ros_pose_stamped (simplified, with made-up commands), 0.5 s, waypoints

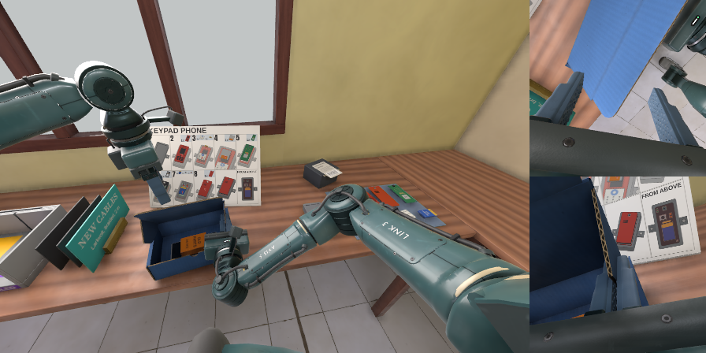R 522 0 105, 100 -1 -6, -2 -99 -10, 2. L 487 124 281, 8 -5 -100, -94 -34 -5, 72. Base. Head -14 35. Camera 114 -22 541, 79 -20 -58, -25 -97 0
right_pose: {position: {x: 0.5224, y: 0.0001, z: 0.1048}, orientation: {x: -0.727, y: 0.041, z: -0.685, w: 0.030}}
right_gripper: {position: 0.0021}
left_pose: {position: {x: 0.4865, y: 0.1242, z: 0.2806}, orientation: {x: -0.816, y: 0.576, z: -0.045, w: 0.002}}
left_gripper: {position: 0.0719}
base: {forward: 0.0000, left: 0.0000, turn_left: 0.000}
head: {pan: -0.249, tilt: 0.619}

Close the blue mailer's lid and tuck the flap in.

right_pose: {position: {x: 0.5223, y: -0.0011, z: 0.1022}, orientation: {x: -0.731, y: 0.045, z: -0.680, w: 0.031}}
right_gripper: {position: 0.0000}
left_pose: {position: {x: 0.5308, y: 0.1181, z: 0.2507}, orientation: {x: -0.733, y: 0.680, z: -0.003, w: 0.000}}
base: {forward: 0.0001, left: -0.0001, turn_left: 0.000}
